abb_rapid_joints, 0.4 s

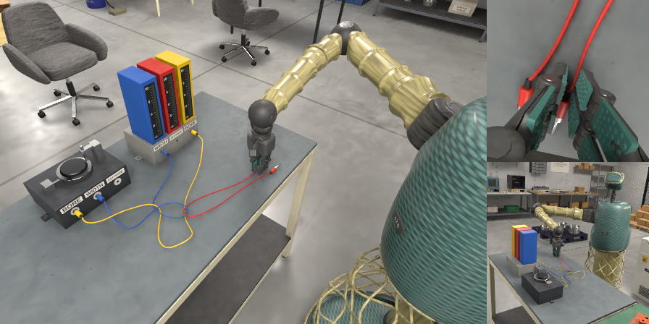R joints 104 74 65 131 86 82 3, 522 -348 19, -4 -4 -100, 81 -58 -1, 13. Torso joints 624. Camera 551 473 804, 3 -73 -68, -100 -7 4
MoveAbsJ [104.1,73.9,64.6,131.3,85.6,81.8,2.5], vmax, fine, tool0;
g_MoveTo 12.6;
Set_torso [623.8];

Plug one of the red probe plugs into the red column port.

MoveAbsJ [107.5,73.0,67.8,129.2,90.5,85.8,-8.6], vmax, fine, tool0;
g_MoveTo 0.5;
Set_torso [622.4];
